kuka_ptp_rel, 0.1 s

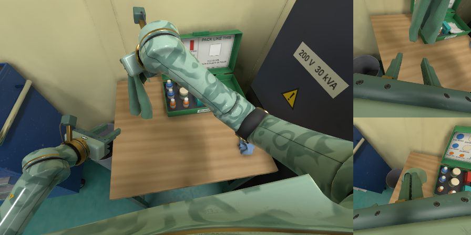R joints 48 5 -46 110 49 -111 65, 523 22 378, 71 30 -64, 43 -90 5, 2. L joints -5 34 -22 130 38 -58 23, 408 150 218, 70 -45 -55, -54 -84 0, 41. Torso joints 442. Base. Head -11 56. Camera 105 -14 687, 55 -11 -83, -20 -98 0

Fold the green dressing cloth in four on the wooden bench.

R: PTP_REL {A1 0.21, A2 1.44, A3 0.10, A4 0.53, A5 1.62, A6 2.38, A7 -3.59}
R: GRIP(4.5)
L: PTP_REL {A1 -0.11, A2 0.74, A3 -0.15, A4 -0.32, A5 0.47, A6 1.65, A7 -1.11}
